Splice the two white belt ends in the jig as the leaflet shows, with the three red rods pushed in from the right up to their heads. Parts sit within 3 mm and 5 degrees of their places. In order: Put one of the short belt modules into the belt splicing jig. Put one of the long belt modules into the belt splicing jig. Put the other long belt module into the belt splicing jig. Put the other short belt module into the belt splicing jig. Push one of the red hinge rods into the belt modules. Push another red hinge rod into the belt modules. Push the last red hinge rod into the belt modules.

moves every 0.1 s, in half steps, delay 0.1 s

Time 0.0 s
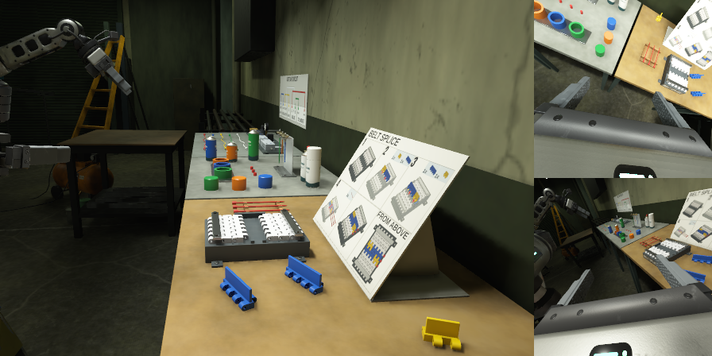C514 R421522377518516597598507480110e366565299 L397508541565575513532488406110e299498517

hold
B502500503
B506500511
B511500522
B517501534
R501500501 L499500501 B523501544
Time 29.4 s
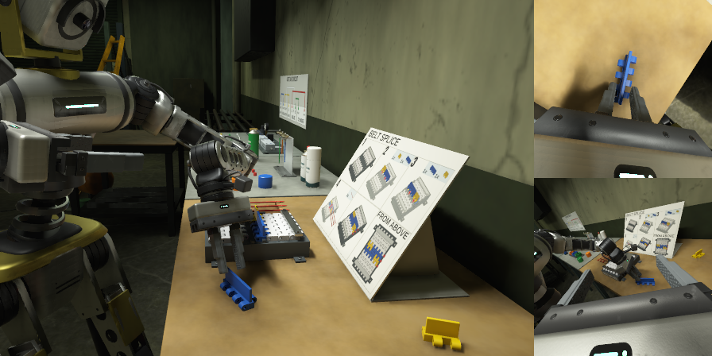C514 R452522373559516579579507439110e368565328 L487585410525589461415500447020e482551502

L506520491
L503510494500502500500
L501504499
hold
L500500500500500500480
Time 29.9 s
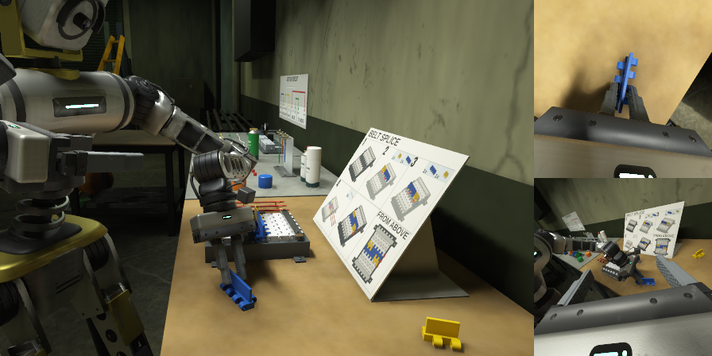C514 R452522373559516579579507439110e368565328 L488589408524589461415500448020e482552501

hold
hold
hold
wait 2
L500474500
L500446503500504500500
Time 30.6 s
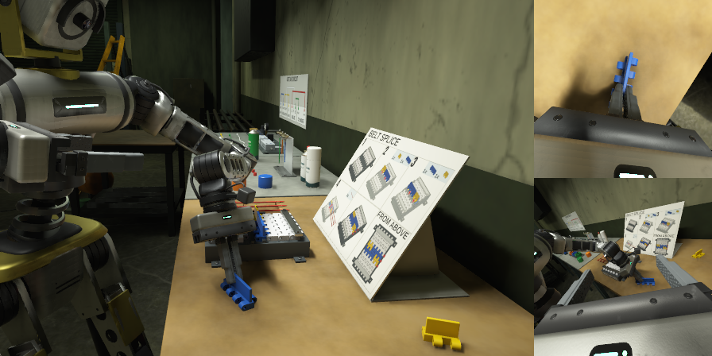C514 R452522373559516579579507439110e368565328 L488588408524589461415500448004e482552501

L500426520500508500500e520460514
L502422541500512500500e516450538
L514434563500514500500
L526454580500516500500
L536464590500514500500
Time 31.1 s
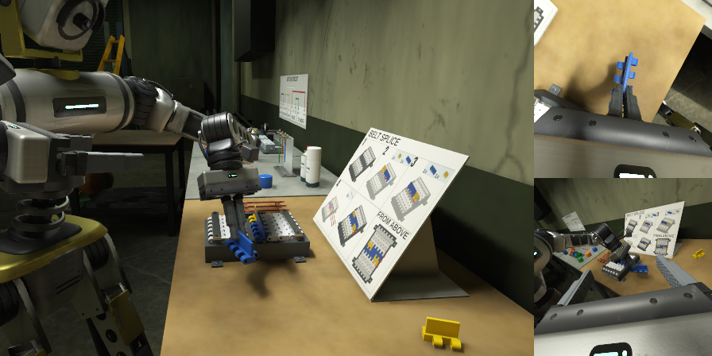C514 R452523373559515579579507439110e368565328 L490570419520589458410500456004e485542508

L538470593500514500500
L531474594500512500500
L523474597500512500500
L513474599503512500500
L505476602503510500500
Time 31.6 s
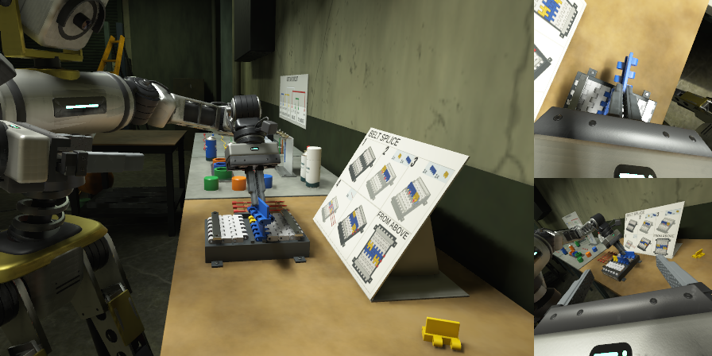C514 R452522373559516579579507439110e368565328 L498562445515588456405500468004e471527535

L493480602500512500500
L485486599500514500500
L477516578500514500500
L474546553500514500500
L475558526501510501500
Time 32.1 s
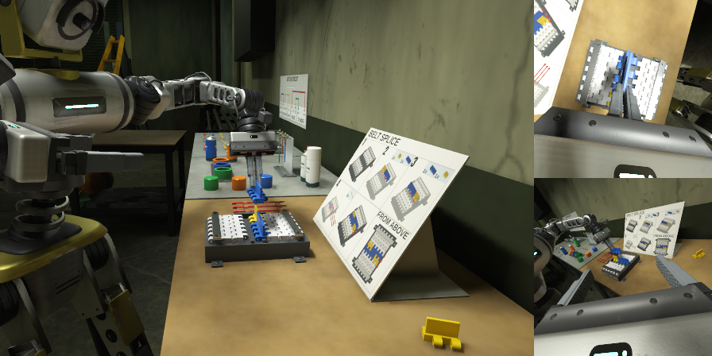C514 R452522373559516579579507439110e368565328 L495561469510588454402500479004e448506551

L477554506501506501500
L483538497
L489524497
L493514499
L499508499
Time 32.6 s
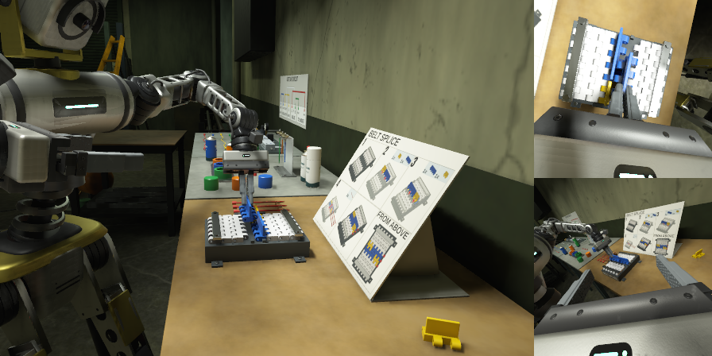C514 R452522373559516579579507439110e368565328 L490572471507589454401500483004e445503552

L499506499
hold
L497502500
hold
hold
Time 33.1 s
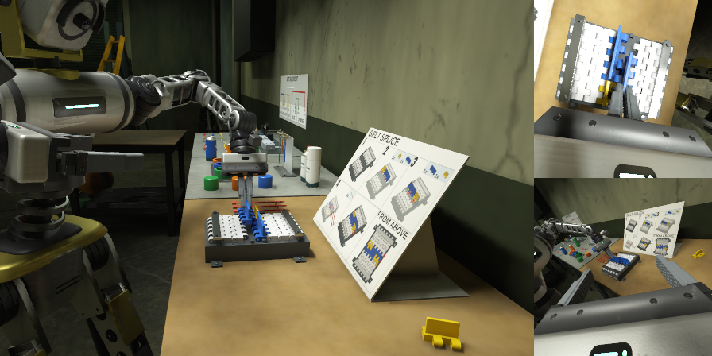C514 R452522373559516579579507439110e368565327 L489573470507589454401500483004e445503552

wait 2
L503502500
L503508500
L501514499
L500520500
L500522500
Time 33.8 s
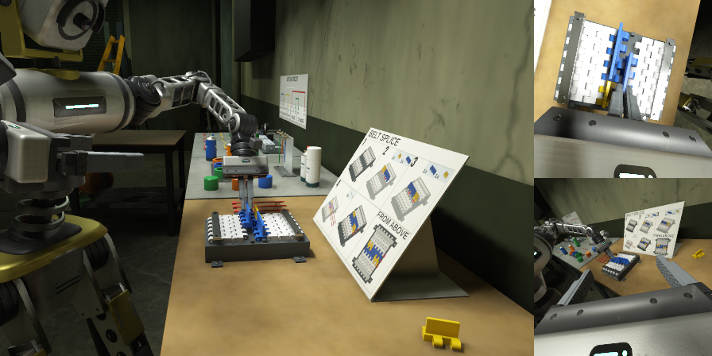C514 R452522373559516579579507439110e368565328 L490576470507589454401500483004e446504551

L499522501
hold
L500504500
hold
hold
L500504500500500500512
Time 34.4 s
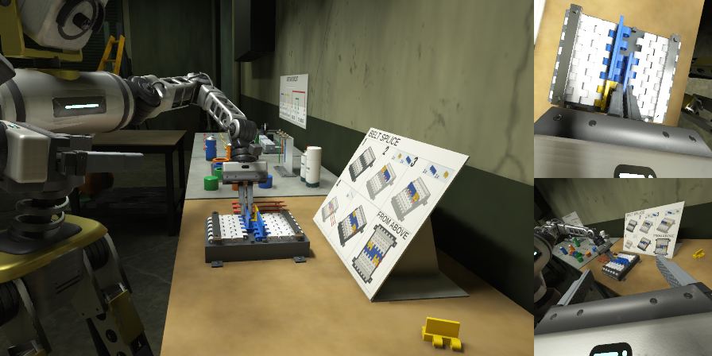C514 R452522373559516579579507439110e368565328 L490579470508589454401500483004e447505551

hold
hold
hold
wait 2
L509476503
L517448505500500500517
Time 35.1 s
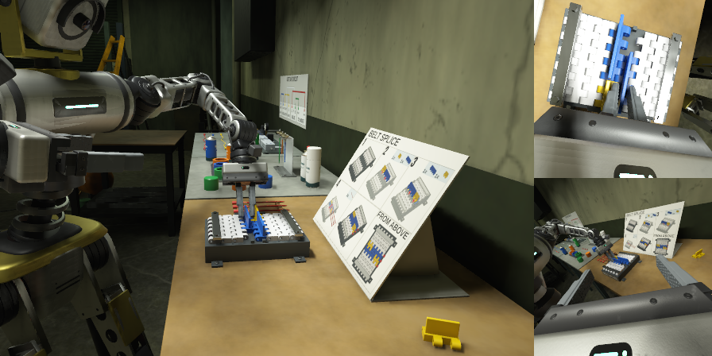C514 R452522373559516579579507439110e368565328 L490579470508589454401500483016e447505551

L509426503
L494416497500500500517
L487430496e479488505
L490452496e487500504
L496476499e493498502
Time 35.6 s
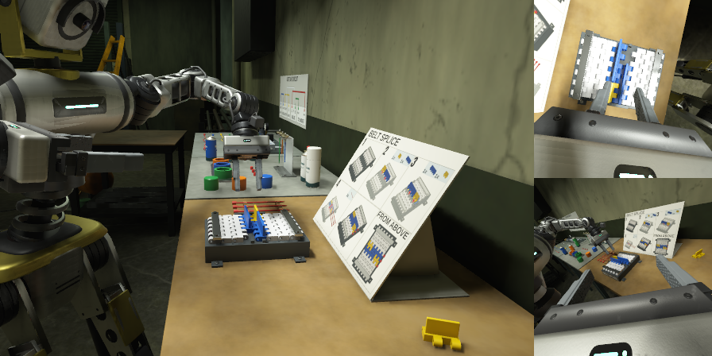C514 R452523373559516579579507439110e368565327 L490561471508589454401500483041e442501552

Le499500501
hold
hold
hold
hold
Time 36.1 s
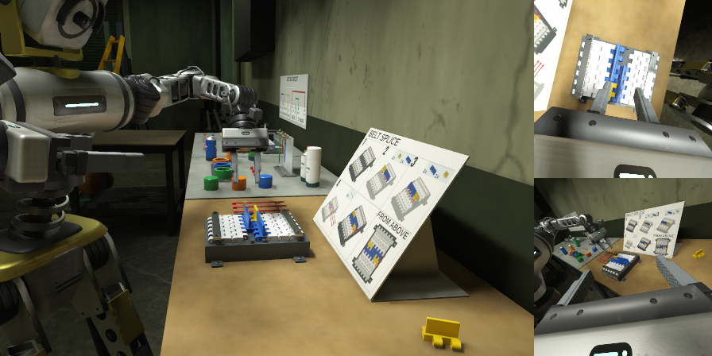C514 R452522373559516579579507439110e368564328 L490558471508589454401500483041e442501552

B499500505
B498500513
B496500523
L499500501 B494500532
B492500540
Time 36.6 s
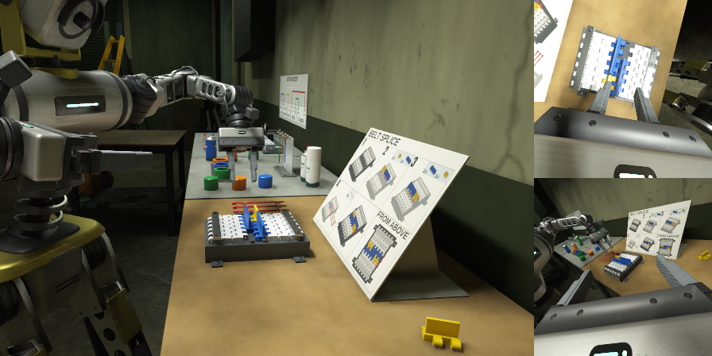C514 R454523376555516582582507443110e371564327 L487558476510589455402500478041e436501555

B491500548
R501500501 B490499555
B489499562
L499500501 B487499568
B486499572
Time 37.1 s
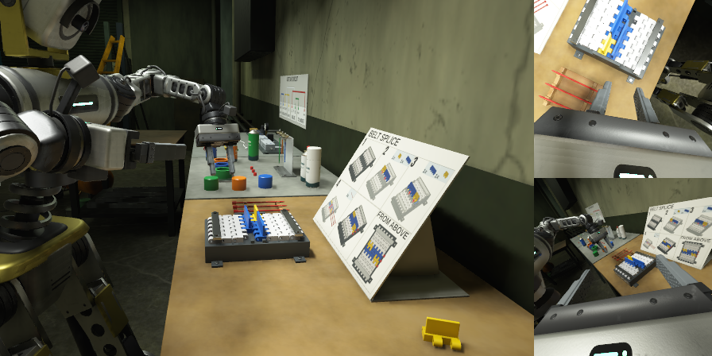C514 R459523392537516591592507461110e387564326 L470558496519589458409500459041e407501562

B486499575
B486499578
R500500500 B485499580
B485499580
B486499579
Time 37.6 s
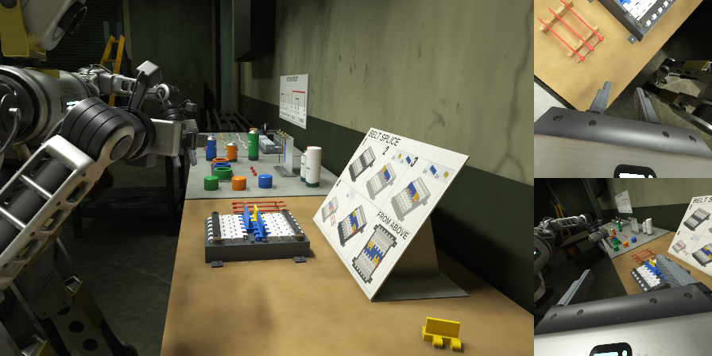C514 R460522417506516599599507493110e415564333 L437558519532589466427500432041e352501561

B486499578
B486499575
B487499571
B488499565
B489499559
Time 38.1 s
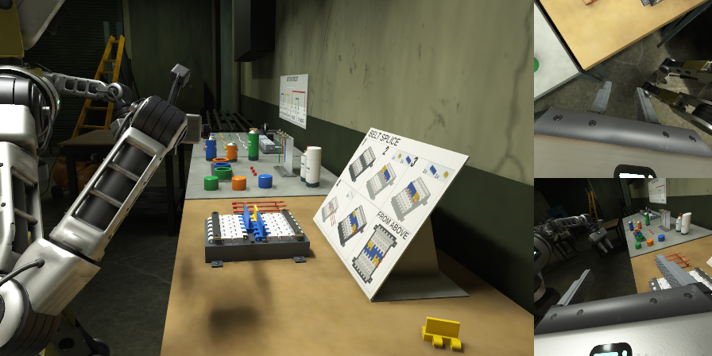C514 R454522438478516596598507521110e434564345 L404558530540589476449500414041e311501546

B490500553
B492500546
L501500501 B493500537
R501500499 L503500500 B495500528
B496500520
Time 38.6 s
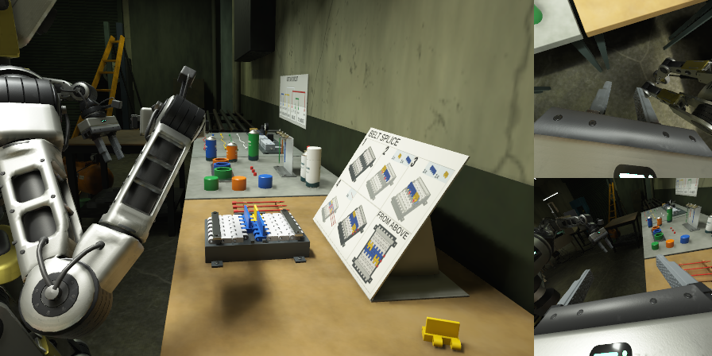C514 R449522449464516592593507535110e443564353 L385558532543589482463500407041e292501535

B498500511
R501500499 L503500500
hold
hold
hold
